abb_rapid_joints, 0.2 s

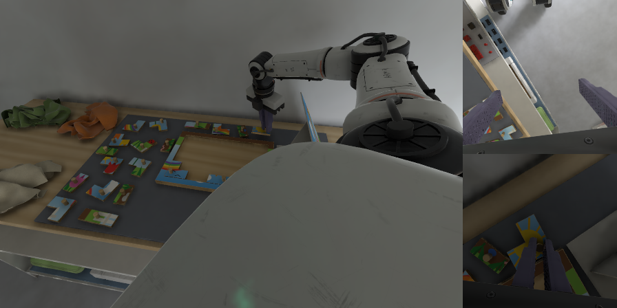R joints 69 87 -88 71 -99 73 96, 331 -710 69, -8 -23 -97, -95 32 0, 12. L joints 111 24 -93 95 -70 94 -109, 435 73 301, 0 0 -100, 0 100 0, 128. Torso joints 381. Base. Head -60 44. Camera 112 -71 573, 36 -62 -70, -86 -51 0
T_ROB_R: MoveAbsJ [69.0,87.2,-88.1,71.4,-99.4,72.5,96.3], vmax, fine, tool0;
T_ROB_R: g_MoveTo 11.9;
T_ROB_L: MoveAbsJ [111.4,24.1,-92.7,95.1,-70.0,94.3,-108.6], vmax, fine, tool0;
T_ROB_L: g_MoveTo 128.0;
Set_torso [380.6];
Set_base [0.0,0.0,0.0];
Set_head [-59.5,44.3];

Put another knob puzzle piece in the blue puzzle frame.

T_ROB_R: MoveAbsJ [69.1,92.1,-87.0,83.6,-101.4,74.9,103.1], vmax, fine, tool0;
T_ROB_R: g_MoveTo 0.0;
